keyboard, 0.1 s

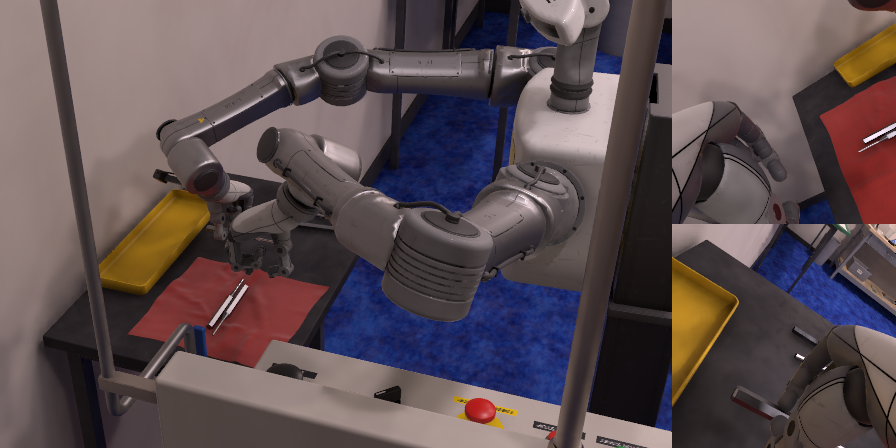R -203 1022 1569, 0 100 0, 47 0 88, 0, tips 18 40 122, 19 62 124, 7 47 71, -11 45 63. L -111 853 1196, 0 100 0, 98 0 -19, 10, tips 17 -32 122, 18 -70 124, 7 -47 80, -11 -43 71. Base. Camera 1067, 0 54 84, 100 -1 0

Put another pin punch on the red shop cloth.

R> index 0 -1 0 middle 0 1 -1
